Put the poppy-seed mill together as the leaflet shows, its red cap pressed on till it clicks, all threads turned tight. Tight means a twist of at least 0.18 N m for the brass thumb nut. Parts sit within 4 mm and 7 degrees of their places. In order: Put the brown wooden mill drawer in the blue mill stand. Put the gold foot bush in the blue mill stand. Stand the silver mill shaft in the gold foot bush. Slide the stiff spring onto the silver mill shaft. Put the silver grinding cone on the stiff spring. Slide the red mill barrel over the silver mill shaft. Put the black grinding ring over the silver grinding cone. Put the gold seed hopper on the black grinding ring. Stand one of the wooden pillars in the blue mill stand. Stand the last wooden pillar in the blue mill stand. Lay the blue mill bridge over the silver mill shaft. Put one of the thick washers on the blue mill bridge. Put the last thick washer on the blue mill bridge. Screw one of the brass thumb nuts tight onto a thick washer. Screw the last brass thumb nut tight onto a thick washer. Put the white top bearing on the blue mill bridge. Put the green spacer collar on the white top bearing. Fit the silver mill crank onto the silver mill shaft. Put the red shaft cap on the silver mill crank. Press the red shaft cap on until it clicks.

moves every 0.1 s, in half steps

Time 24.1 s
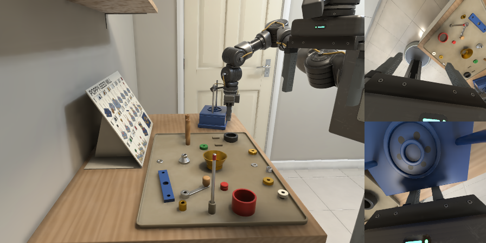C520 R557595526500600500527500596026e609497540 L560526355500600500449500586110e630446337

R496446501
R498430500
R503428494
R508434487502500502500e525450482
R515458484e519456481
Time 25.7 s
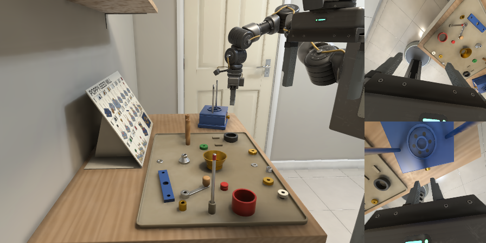C520 R559575522500600500527500596026e615482535 L560522355500600500449500586110e630443337

R502454500e500456500 L500454500e502458500
R502448500e502452498 L500446498e502454502
R500446500e502452498 L500446498e504454503
R500452500e500454500 L502452500e502456500
R500458500e498458500 L500458500e500458500
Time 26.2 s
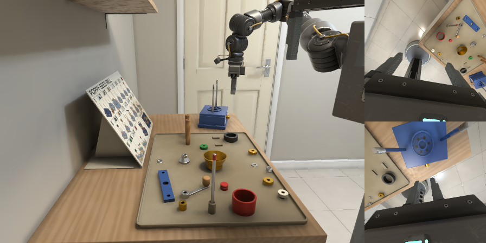C520 R559562522500600500527500596026e615470535 L560509355500600500449500586110e631431337

R500458500e498458500 L500458500e500458500
R500456500e498458500 L500456500e500458500
R500458500e498458500 L500458500e500456500
R500458498e498456500 L500458498e500456500
R500456498e500456500 L502456498e500456500
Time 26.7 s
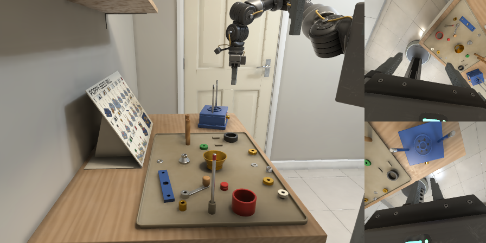C520 R559551522500600500527500596026e615458535 L560498355500600500449500586110e631420338

R502456500e500456500 L500456500e500456500
R502456500e500458500 L500458500e500458500
R500458500e498460500 L500460500e500458500
R500456500e498458500 L500456500e500456500
R500456500e498456500 L500456498e500456500
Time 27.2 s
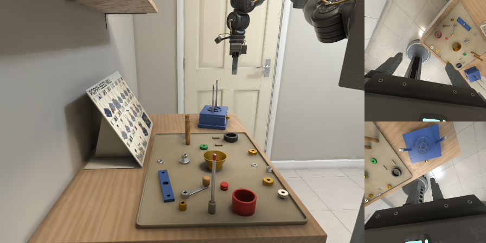C520 R559539522500600500527500596026e615447535 L560487355500600500449500586110e631409338

R500456498e498456500 L502456498e500456498
R500458498e498458500 L502458498e500458498
R500458500e498460500 L500458500e500458500
R502458500e500458500 L500458500e500458502
R500456500e500456500 L500456500e500456500
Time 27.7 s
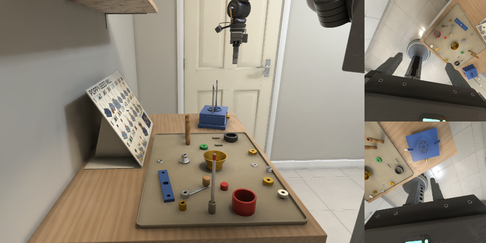C520 R559528522500600500527500596026e615435535 L560475355500600500449500586110e631397338

R500456500e498458500 L500456500e500458500
R500458500e498458500 L500458500e500458500
R502460498e498460502 L500460500e498458500
R502466498e497462504 L502466498e496458497
R500474500e495470503 L502476498e496466497
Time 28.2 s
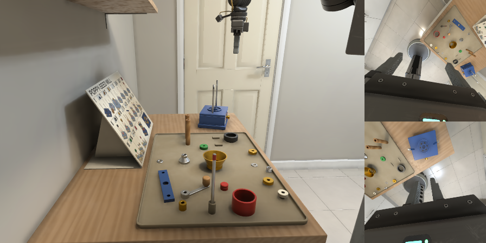C520 R560517522500600500527500596026e615425535 L560465355500600500449500586110e631386337

R500486500e496482501 L500486500e498480498
hold
hold
hold
hold
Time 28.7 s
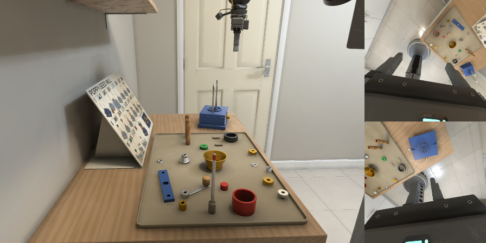C520 R559516522500600500527500596026e615422535 L560463355500600500449500586110e630383337

R497490495501490504500
R489486490502480510500
R477490480502472514500
R464498470501468518500
R454508459501466518500
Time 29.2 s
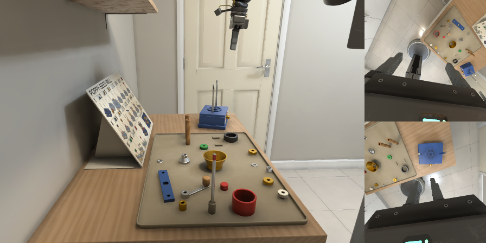C520 R554514517488599501506500600026e616423536 L561463355500600500449500586110e630383337

R447516451499466518503
R441524447499466518500
R440528440497466520500
R442536426495466517500
R446542415495468517500
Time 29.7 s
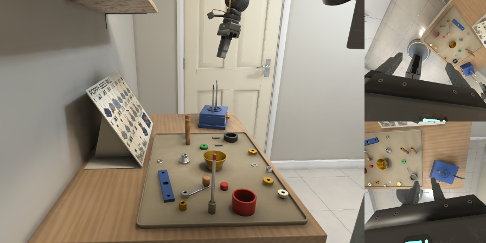C520 R539522501474596492474501597029e606432539 L560463355500600500449500586110e630383337

R450546405495470517500
R456546402496474516503
R463546401494476513500e424560494
R465548400494478513504
R469548398494480511500
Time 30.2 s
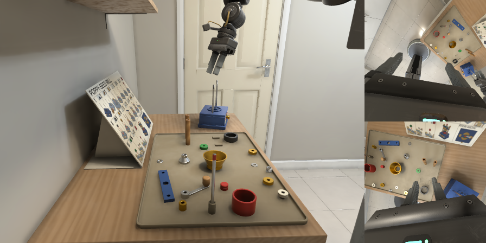C520 R528535475464591481453500588033e586447538 L560463355500600500449500586110e630384337

R473548397495480509500
R475548397495482509500
R477550397493482509500
R479548398493484509500
R479548400495484509500
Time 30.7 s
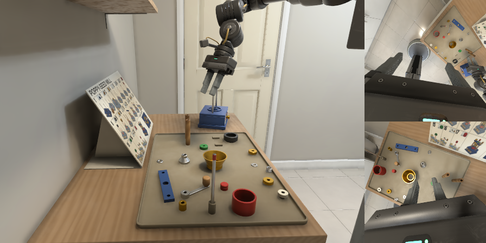C520 R521548449461587470440500580033e564464528 L560463355500600500449500586110e630383337

R481548398495484509500
R481548398493486509500
R481550398493486507500
R481550398493484507500
R481550400493484507500e461562437
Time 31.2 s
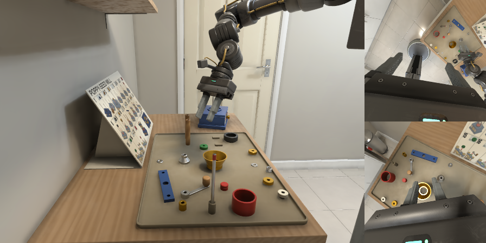C520 R516561421461582460429500570033e549484513 L560463355500600500449500586110e630383337

R481552400493484507500
R479552400491484509500
R479554402491484507500
R476554403491482507500
R476556405491482509500
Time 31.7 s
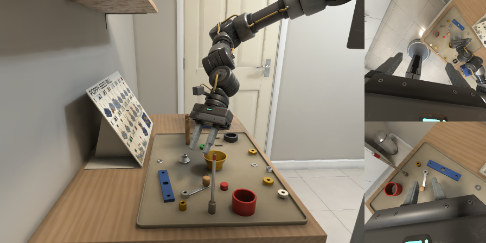C520 R510576395463577448419501559033e542500495 L560463355500600500449500586110e630383337

R475558409491482509500
R475558413489482506500
R476548432491484505500
R482536457493488505500
R491518480
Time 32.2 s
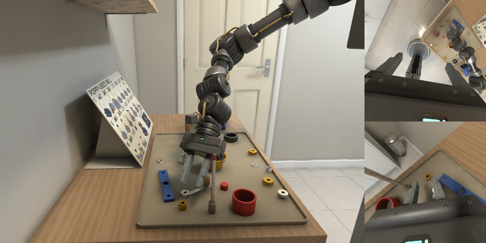C520 R505588378467571438412500547033e541513478 L560463355500600500449500586110e630383337

hold
hold
hold
R487514492
R477528480
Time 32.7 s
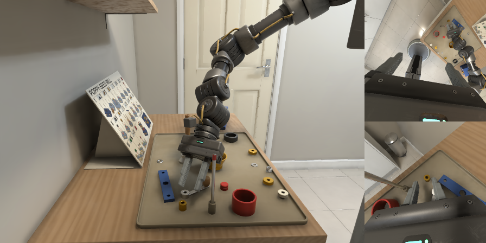C520 R503591377467571438412500547033e542514477 L560463355500600500449500586110e630383337

R476534472
R480532473 L500500498
R487524480
R494512489
R498504498
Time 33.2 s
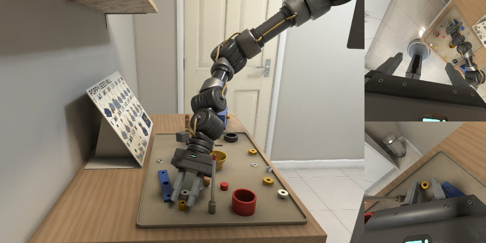C520 R499597371467571438412500547033e542518468 L560463355500600500449500586110e630383337

hold
hold
R500500500500500500475
hold
hold
hold
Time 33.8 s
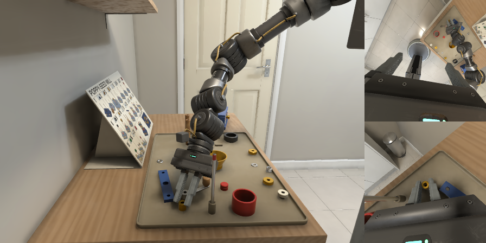C520 R499597371467571438412500547018e542518468 L560463355500600500449500586110e630383337

hold
hold
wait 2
R503482507500506500500
R505466519500512500500
R515460549500518500500
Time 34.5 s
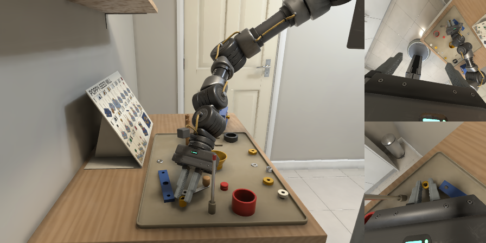C520 R500594373464571439414500551017e542517471 L560463355500600500449500586110e630383337

R524460579500522500500
R534464598500522500500
R535466602500520500500
R537472605500518500500
R537474605500516500500e527456587
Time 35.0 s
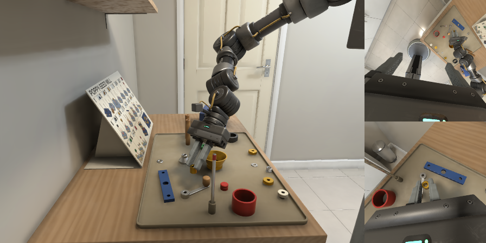C520 R508584398453571447425500566017e547510494 L560463355500600500449500586110e630383337

R537476603500514500500
R537476605500514500500
R536478607500514500500
R536480607500516500500
R536480607500516500500
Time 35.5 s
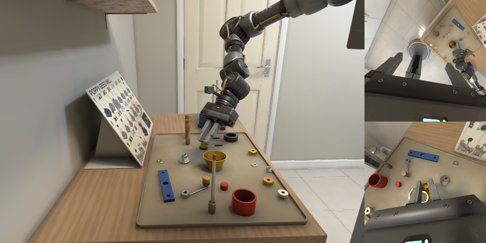C520 R517578425447571454435500576017e556496515 L560463355500600500449500586110e630383337

R536480607500516500500
R536480607500516500500
R537482605500516502500
R536482607500518502500
R536482609500518500500
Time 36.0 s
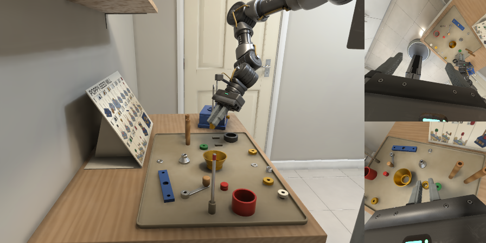C520 R527573454440571462447500585017e565480527 L560463355500600500449500586110e630383337

R534482608500518500500
R532484608500518500500
R534486610502518500500
R534486610502518500500
R534486610500520502500
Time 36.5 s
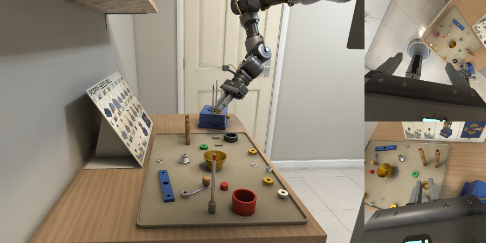C520 R536569483436571473461500592017e569466531 L560463355500600500449500586110e630383337

R534486610500520502500
R534490610500522500500
R529494614500524500500
R525500613502524500500
R519508612502526500500
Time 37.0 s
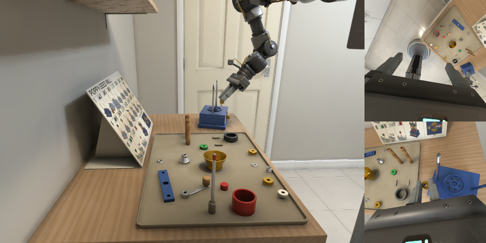C520 R544567512431571485480500598017e570462532 L560463355500600500449500586110e630383337

R507520600500526500500
R494530580500524500500
R484536552502520500500
R478536525502516500500
R483522507502510500500
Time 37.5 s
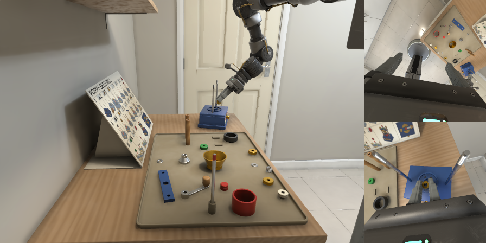C520 R542574531429571499499500600017e571468532 L560463355500600500449500586110e630383337

hold
hold
hold
hold
hold
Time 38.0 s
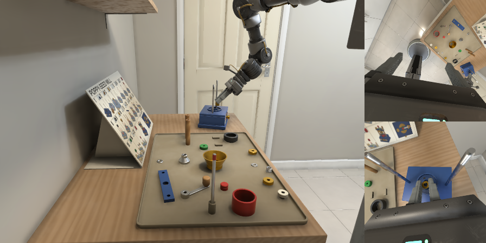C520 R542575531429571501501500600017e571468532 L560463355500600500449500586110e630383337

R494502499
R490504500
R488504500
R488504500
R490504500
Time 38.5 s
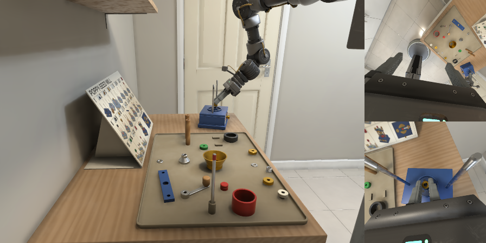C520 R539576531429571501501500600017e571468532 L560463355500600500449500586110e630383337

R494508499
R498510500
R500510500
R502510500
R502512498
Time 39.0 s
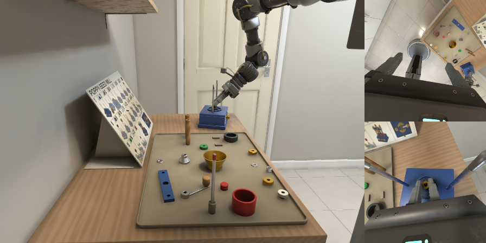C520 R538579531429571501500500600017e571470532 L560463355500600500449500586110e630383337

R502512498
R500510500
R500504500
hold
hold
R502502500498500500511
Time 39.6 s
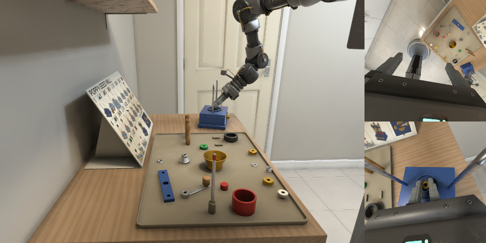C520 R538580531429571501501500600017e571472532 L560463355500600500449500586110e630383337

hold
hold
hold
R508490499
R522474499
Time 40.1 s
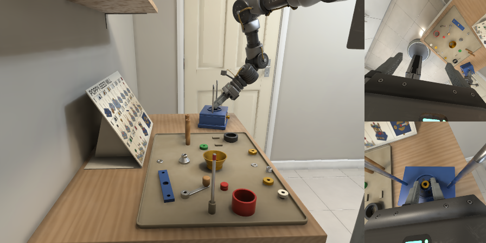C520 R539580531429571500501501600028e571472532 L560463355500600500449500586110e630383337

R533466495502496500500
R528468486500488500500
R522478465500480498500
R512486435500470498500
R504490408500466498497
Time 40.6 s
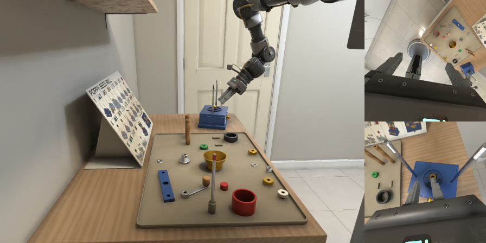C520 R545574524431572491487500599028e571468532 L561463355500600500449500586110e630383337

R499494391498466498500
R497498384499468496500
R495498384500470498500
R492498383500472498500
R489500385500476498500
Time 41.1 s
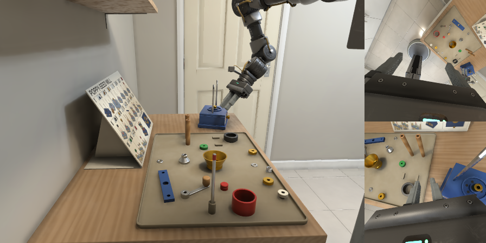C520 R544573494437573473460500592025e570467532 L560463355500600500449500586110e630383337

R485500386500478498497
R483500386500480498500
R483500388500480498500
R484500390500482498500
R482500390500484498500
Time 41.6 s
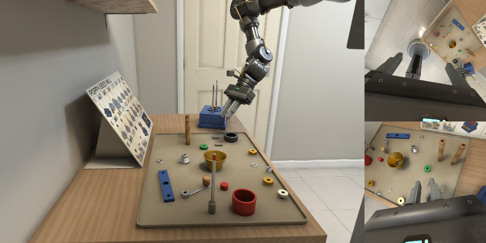C520 R540573465444574463444499583022e568473530 L560463355500600500449500586110e630383337

R481500388500484498500
R478498389500484498500e478550474
R478498391500486498500e469552465
R478500389500486498500
R478500389500486498500
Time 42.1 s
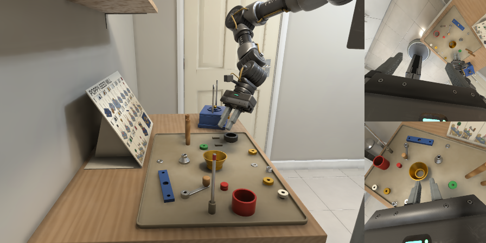C520 R534573436450575456434500575022e562487523 L560463355500600500449500586110e630383337

R478500389500486500500
R478500391500486500500
R478500389500486498500
R478502391500486498500
R478502391500484498500e449534413
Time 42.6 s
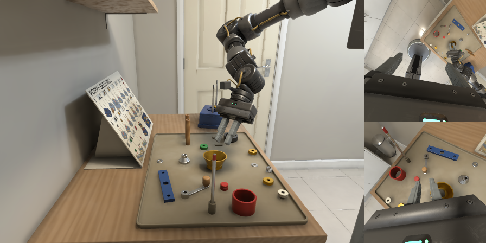C520 R528573407457575450425500566022e550501505 L560463355500600500449500586110e630383337

R480504392502484498500
R478504391502482498500
R478506391502480498500
R480506406500480500500
R488508433500482500500
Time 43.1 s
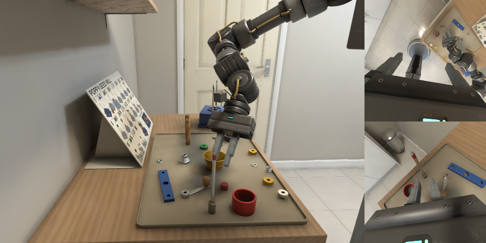C520 R522575379466576445415500552022e540508481 L560463355500600500449500586110e630384337

R494506463500488500500
R498502486500494500500
R500500498500498500500
hold
hold
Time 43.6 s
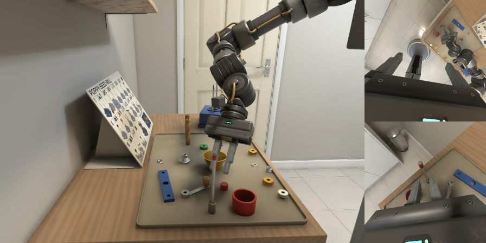C520 R521576374470576443412500547022e538509477 L560463355500600500449500586110e630384337

R491514491
R483530481
R480536475
R484534475
R489524482
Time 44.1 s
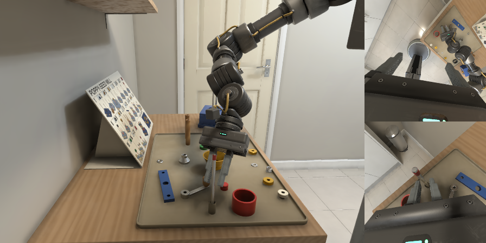C520 R518582369470576443412500547022e539512472 L560463355500600500449500586110e630384337

R496514489
R499506496
hold
hold
R500500500500500500478
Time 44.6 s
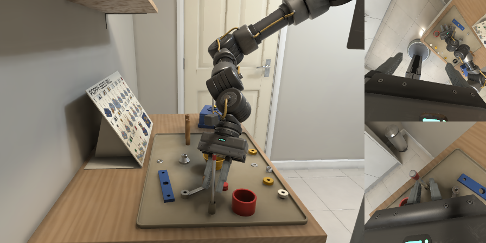C520 R517584368470576443412500547022e539514470 L560463355500600500449500586110e630384337

hold
hold
hold
hold
hold
R500476500
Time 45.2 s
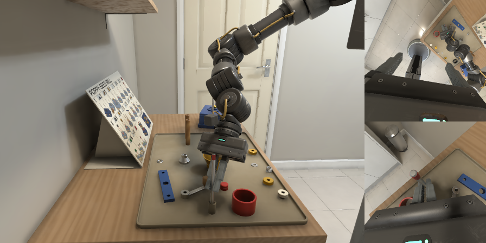C520 R517584368470577443412500547007e539514470 L560463355500600500449500586110e630384337

R500452500
R500438500500502500500
R501438504500504500500
R503444523502510500500
R503452545502518498500
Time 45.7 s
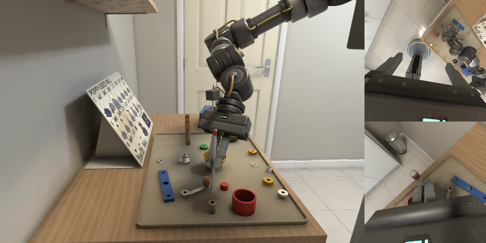C520 R517569371466577445415500552007e536507472 L560463355500600500449500586110e630384337

R505464574500524498500
R510472597500524500500
R511482611502522500500
R513490613502520498500e525462589
R513496611500518498500
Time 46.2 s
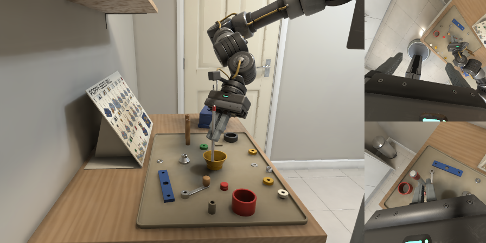C520 R520564397457577454427500568007e540499491 L560463355500600500449500586110e630384337

R513498611500518498500
R516498610502516500500
R516496610502516500500
R518496610500516500500
R518494610500518500500
